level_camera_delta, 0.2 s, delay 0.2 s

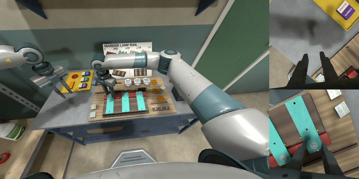R -174 508 394, 0 100 0, -90 0 44, 40. L -415 434 340, 0 100 0, 53 0 85, 33. Base. Camera 582, 0 76 66, 100 0 0

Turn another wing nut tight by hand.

R500500500500436500476 L500500500 B500500500
